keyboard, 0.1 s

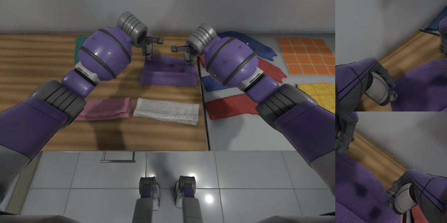R 91 487 466, 0 100 -3, 4 3 100, 0, tips 15 43 122, 22 58 125, 3 57 125, -13 52 122. L -84 466 488, 0 100 -2, -5 -2 -100, 9, tips 15 -35 123, 21 -59 126, 4 -59 125, -12 -59 121. Base. Head 0 66. Camera 1262, 0 91 41, 100 0 0

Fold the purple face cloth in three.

L> d1 w2 z12 thumb 0 5 -1 index 0 -6 0 middle 0 -6 0 ring 0 -6 0
